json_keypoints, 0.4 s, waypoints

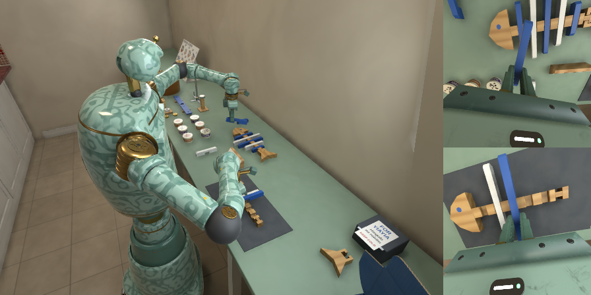R 386 -161 61, 25 7 -97, 26 -97 -1, 13. L 465 361 140, 0 1 -100, -7 -100 -1, 13. Base. Camera 212 -874 829, 13 81 -57, 98 -17 -3
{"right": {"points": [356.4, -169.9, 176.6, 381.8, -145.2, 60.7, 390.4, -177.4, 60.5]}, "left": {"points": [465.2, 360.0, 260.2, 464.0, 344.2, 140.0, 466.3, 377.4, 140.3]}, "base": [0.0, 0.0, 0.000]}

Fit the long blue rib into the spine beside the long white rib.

{"right": {"points": [356.1, -165.9, 174.8, 382.2, -148.3, 58.5, 387.2, -168.0, 58.4]}, "left": {"points": [466.0, 359.8, 259.4, 465.0, 351.1, 139.3, 466.4, 371.0, 139.5]}, "base": [0.0, 0.1, 0.000]}
